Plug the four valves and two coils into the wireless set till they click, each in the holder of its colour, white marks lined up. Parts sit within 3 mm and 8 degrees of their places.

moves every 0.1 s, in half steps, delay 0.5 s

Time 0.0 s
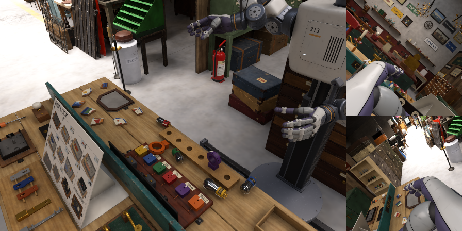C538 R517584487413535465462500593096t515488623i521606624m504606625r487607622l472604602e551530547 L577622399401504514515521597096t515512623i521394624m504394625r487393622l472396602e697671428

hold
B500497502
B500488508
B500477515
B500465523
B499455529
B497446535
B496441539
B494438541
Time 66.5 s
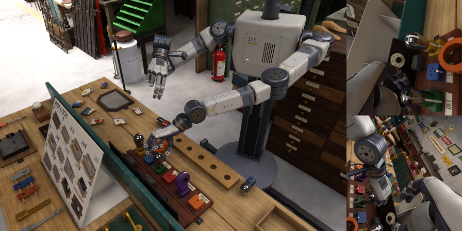C538 R476631454471586459517462409048t515515625i524578625m506579625r490540566l479539560e477652555 L476674413477586454597519487048t513485624i525423625m507422625r490459558l478459552e588624452

L500492500r500500502
L503472505500502500500r500500502
L517456507498506500500r500500502
L551458501492516501500t500499500e573482430
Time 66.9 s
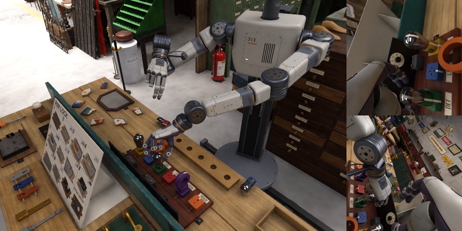C538 R476631454471587459517462409048t515515625i524578625m506579625r490540566l479539560e477652555 L476674413477586454597519487049t515485624i524421625m506421625r490460562l478461557e588624452

L585472493490522500500e605492413
L608484485490524500500
L615496484492522501500
L615504484494518501500
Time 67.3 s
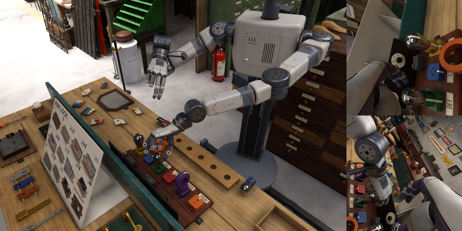C538 R475631454472587459517462409048t515515625i524578625m506579625r490540566l479539560e477652555 L477669414477586454597518485049t515485624i524421625m506421625r490460565l478461560e591621448

L613508483494516501500e617498456
L613512481494514499500
L613516479494514499500
L616518478494514499500
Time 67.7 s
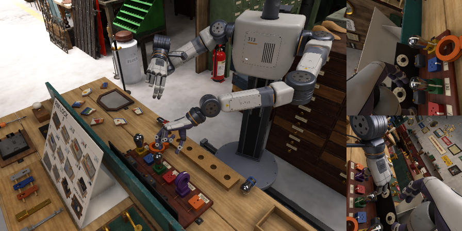C538 R476631453472587459517462409048t515515625i524578625m506579625r490540566l479539560e477652555 L496665411469582452594517469049t515485624i524421625m506421625r490460566l478461560e614620432

L613518479494516499500
L611520479496516499500
R500500500 L609524479496516499500e606508509
L610526477494516501500e601516514
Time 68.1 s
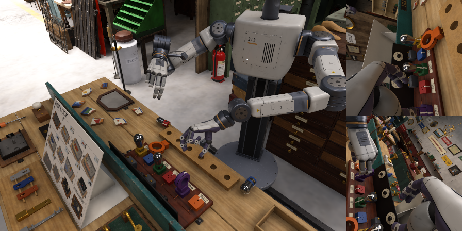C538 R476631454472587459517462409048t515515625i524578625m506579625r490540566l479539560e477652555 L515666408464580451590516460049t515485624i524421625m506421625r490460566l478461560e638619425

L608528476492516501500
L600532477492518501500
L585532478492520501500
L560536482492520501500
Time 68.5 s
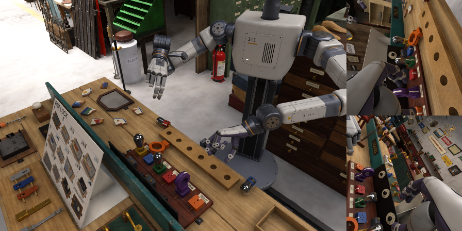C538 R476631454472587459517462409048t515515625i524578625m506579625r490540566l479539560e477652555 L541670403458577452585514449049t515485624i524421625m506421625r490460566l478461560e660621425

L537532486492518501500
L516520493494512499500
L505508497
hold
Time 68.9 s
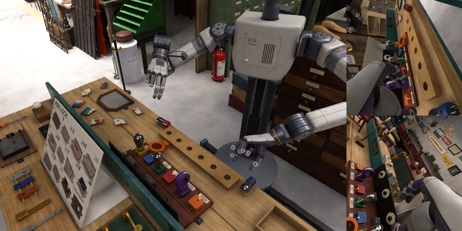C538 R476631454472587459517462409048t515515625i524578625m506579625r490540566l479539560e477653555 L559675400453575453579512440049t515485624i524421625m506421625r490460566l478461560e678628430

hold
hold
hold
hold
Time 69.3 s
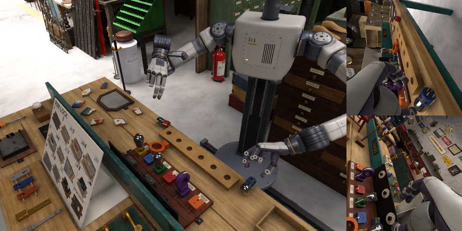C538 R476631454471587459517462409048t515515625i524578625m506579625r490540566l479539560e477653555 L566681397448573455572509431049t515485624i524421625m506421625r490460566l478461560e680633432

L500504498
L500506498
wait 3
L497518495t500496500i500502500m500502500
L496534489t501486499i499507500m500507499r500500498l501500498
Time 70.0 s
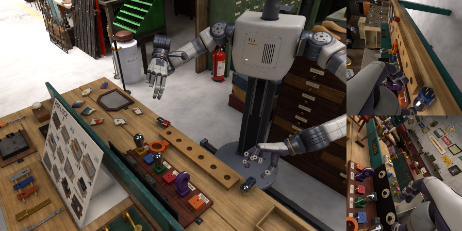C538 R476631454471587459517462409048t515515625i524578625m506579625r490540566l479539560e477653555 L566681397448573455572509431049t515485624i524421625m506421625r490460566l478461560e680633432

L494542489t500494500i500503500m500503499r499500500l501500499e484518501
L494538491t500504500i500499500m500499500r500500501
L493536493l500500501
L493534495
L494520497
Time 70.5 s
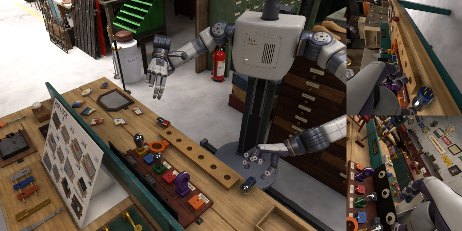C538 R476631454471587459517462409048t515515625i524578625m506579625r490540566l479539560e477653555 L565683397448573455572509431045t515482624i524423625m506422625r490460566l478461560e679635432

hold
hold
L500500500
hold
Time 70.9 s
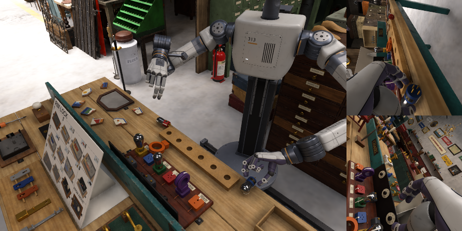C538 R476631454471587459517462409048t515515625i524578625m506579625r490540566l479539560e477652555 L564691395448573455572509431044t515483624i524424625m506423625r490460566l479461559e676639432

Lt500495500i500505500m500505500
L498500502
Lt500495500i500505500m500505500
L498502502t500497500i500505500m500505500
L498502502t500497500i500505500m500505500
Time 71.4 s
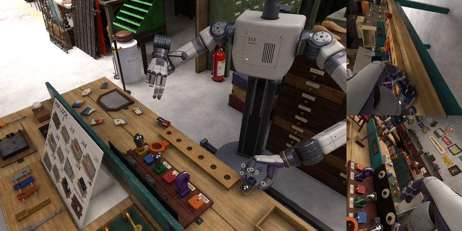C538 R476631454471587459517462409048t515515625i524578625m506579625r490540566l479539560e477652555 L564693394448573455572509431045t515483624i524423625m506423625r490460566l479461560e675640432

Li500505500m500505500
Lt500497500i500505500m500505500
Lt500501500i500505500m500499500
Lt500496499i500501499m500501499r500500499
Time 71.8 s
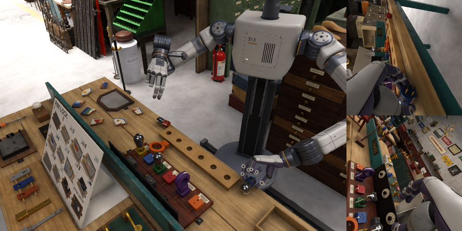C538 R476631454471587459517462409048t515515625i524578625m506579625r490540566l479539560e477652555 L563693395448573455572509431034t515478624i524430625m506430625r490460566l479461560e675640432

Lt501489498i499503499m500504498r500500497l500500498
Lt501484497i499505498m500507498l501500497
Lt501486497r500500497
Li499508498m499508498r500500497l501499497
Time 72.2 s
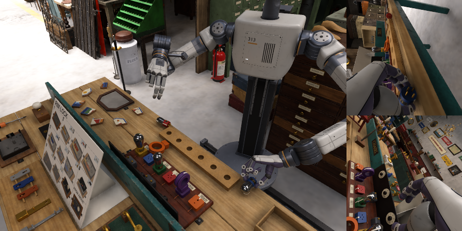C538 R476631454471587459517462409048t515515625i524578625m506579625r490540566l479539560e477652555 L563693395448573455572509431030t515479624i524435626m506433625r490460566l479461560e675640432

hold
Li499507498r500500497l500500498
R500500500500500498500t500499500i500501500 L500498500498500500500r499500497l500500498
R499498496507508485500 L500486500492502499500
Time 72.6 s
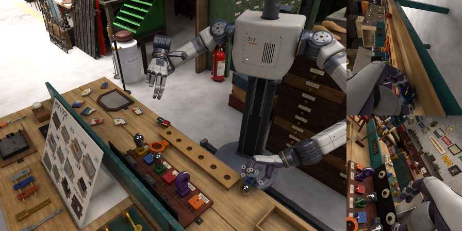C538 R476631454471587459517462409048t515515625i524578625m506579625r490540566l479539560e477652555 L563693395448573455572509431027t515476624i524434625m507433625r491460563l479461557e675640432

R498496489512518468500 L498474502484506497500t501486497r500499497l500499498
R500500476517526452500 L489470504467512492500
R502506464520530445500 L479472504449518489500e491458484
R505514448523532441500 L464466506439522487500t500486497r499499499l500499499e476446477
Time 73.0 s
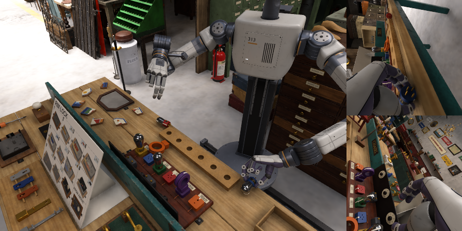C538 R476631454472587459516462409049t515515625i524579625m506579625r490540566l479539560e477652555 L563693395448572454572508431027t515476624i524435625m506434625r490460559l479460554e675640432

R507522438523532441500 L452462508437522487500e465448478
R509530428521534441500 L440456508437522487500
R509536424521534441500 L433452509437522487500r500498499
R512540419523534439500 L428446508437524487500
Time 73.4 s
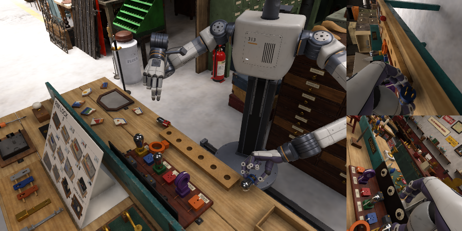C538 R477631450493596471492471405049t515515625i524579625m506579625r490540566l479539560e478650544 L561688395447564444566489426027t516476624i524435625m506434625r490459557l479459552e675634430

R515544417523532441500 L424446507437522487500
R517546418521532441500 L420446504437522487500
R516544422520534443500 L422446505437522489500
R515542427521534441500 L424450505437522487500
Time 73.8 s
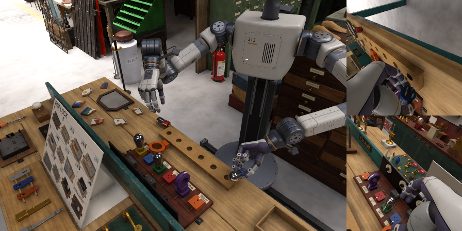C538 R480638435534593485459500409049t515515625i524579625m506579625r490540566l479539560e483648528 L548677396441537428550447431027t515476624i524435625m506434625r490457556l478458551e666625426

R518540434521534441500 L428454504437522487500
R518536446521534441500 L435462503437522487500
R516530458520532445500 L443470502437522487500
R513520474519528453500 L453478500437522487500
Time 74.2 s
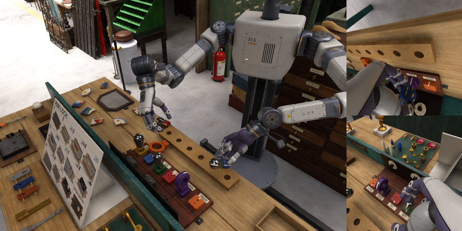C538 R484645420563576487448530420049t515515625i524579625m506579625r490540566l479539560e491644513 L533666397433514427536421451027t515476624i524435625m506434625r490457556l478458551e652622424

R510512488515522462500 L466488498441522488500
R505506495508512479500 L480496498449518491500
L492502499461514493500
L498504500478508496500
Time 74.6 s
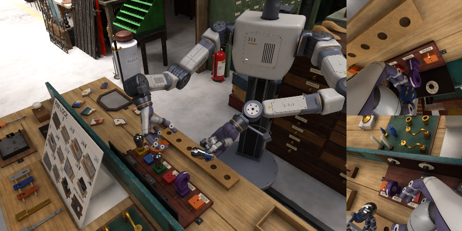C538 R489651408586547479451562439049t515515625i524579625m506579625r490540566l479539560e497639503 L519657398422490438523404486027t515476624i524435625m506434625r490457556l478458551e639620425

L500502500
R500500502500500500500
hold
hold
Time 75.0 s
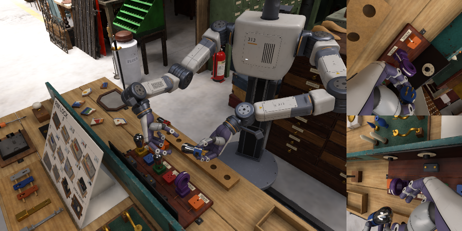C538 R490652406591533473458574448049t515515625i524579625m506579625r490540566l479539560e499639502 L514656398414477455516403520027t515476624i524435625m506434625r490457556l478458551e635621425

R516500493500498502500
R531502485500494502500
R542504481
R542506483500496502500
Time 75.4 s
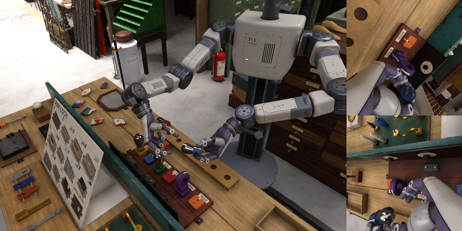C538 R490652406590533473458574448049t515515625i524579625m506579625r490540566l479539560e499639502 L514656398413476457516404523027t515476624i524435625m506434625r490457556l478458551e635622425

R539506487
R530504489
R519504495
hold
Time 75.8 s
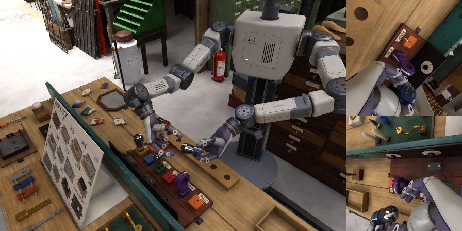C538 R495653404591533475458574447049t515515625i524579625m506579625r490540566l479539560e501639500 L514656398413476457516404522027t515476624i524435625m506434625r490457556l478458551e635622425

R500500500
hold
hold
R502500500t500505500i500495500m500495500
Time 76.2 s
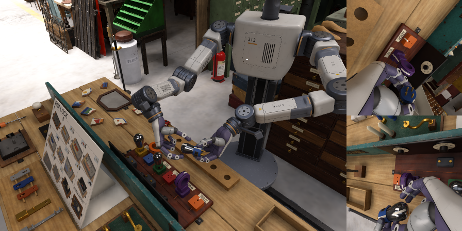C538 R502654402591534476458574447049t515515625i524579625m506579625r490540566l479539560e504642499 L514656398413476457516404522027t515476624i524435625m506434625r490457556l478458551e635622425

R502500498
Rt500505500i500495500m500495500
Rt500505500i500495500m500495500
Rt500504500i500495500m500495500
Rt500505500i500495500m500495500
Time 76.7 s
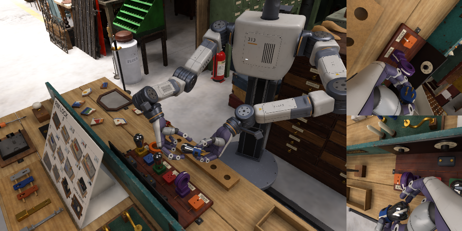C538 R502654402591534476458574447049t515515625i524579625m506578625r490540566l479539560e504642499 L514656398413476457516404522027t515476624i524435625m506434625r490457556l478458551e635622425

Rt499500500i500495500m500499500
Rt500501500i500499500m500499500
Rt500507498i499498499m500496498r500500499
Rt501513497i499496499m500494498r500500497l501500498
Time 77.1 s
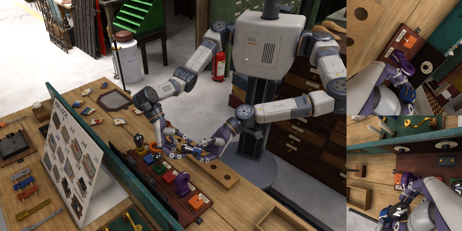C538 R502654402591534476458574447034t515522625i524571625m506571626r490540566l479539560e504642499 L514656398413476457516404522027t515476624i524435625m506434625r490457556l478458551e635622425

Ri499495499
Rr500500497l501501497
Rt501510498m500494498r500500497
Rr500500497l501500497
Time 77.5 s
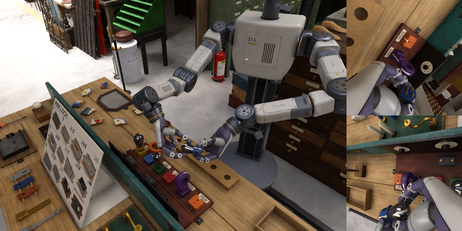C538 R502654402591534476458574447033t515521625i524569626m506570626r490540566l479539560e504642499 L514656398413476457516404522027t515476624i524435625m506434625r490457556l478458551e635622425

Rr500500497l500500498
Lt500493499i500503500m500504499
Rr500501497l500500498 L502500500t499500500i500501500m500501500
Lt500502500i500498500m500498500
L502500500t500504500i500496500m500496500
